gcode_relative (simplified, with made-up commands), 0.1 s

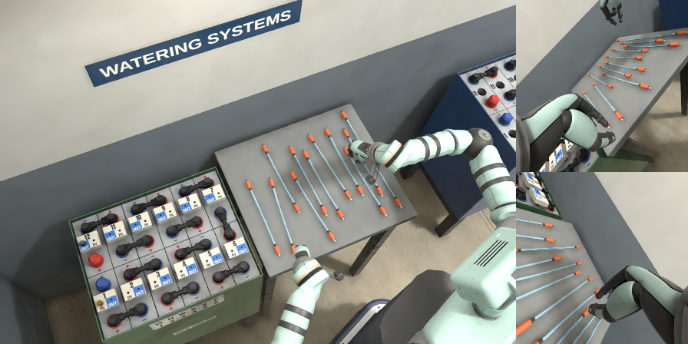R 556 -180 1023, 6 -10 -99, 100 -6 6, 5, tips 13 27 105, 13 51 105, 6 37 62. L 443 172 993, -11 -3 -99, -86 50 8, 5, tips 12 -27 104, 13 -51 105, 6 -37 62. Base. Camera 272 565 2394, 30 -32 -90, -70 -71 2

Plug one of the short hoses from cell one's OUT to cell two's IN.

T1 G91 G1 X8.2 Y12.8 Z-2.5 A-1.0 B-0.5 C3.3 S5.1
T2 G91 G1 X6.5 Y-4.0 Z-1.0 A-0.3 B0.5 C-3.7 S5.0
